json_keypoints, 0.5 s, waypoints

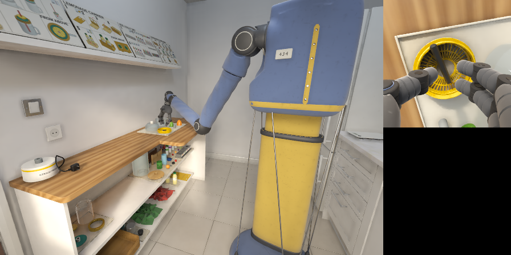R -153 -1026 947, 6 -22 -97, -2 -98 22, 26, tips 0 -25 177, 15 23 178, -15 23 178. Base. Camera 1051 50 1328, -81 -52 -26, -54 84 0
{"arm": {"points": [-160.1, -1000.0, 1063.4, -153.0, -1003.8, 941.5, -153.7, -1048.7, 951.5], "thumb": [0.0, -25.2, 176.9], "index": [15.2, 23.4, 178.3], "middle": [-15.2, 23.3, 177.9]}, "base": [0.0, 0.0, 0.000]}

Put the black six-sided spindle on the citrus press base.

{"arm": {"points": [-161.9, -1000.7, 1057.0, -162.5, -1003.1, 934.8, -145.9, -1045.0, 944.2], "index": [15.2, 23.3, 178.5], "middle": [-15.2, 23.6, 178.6]}}
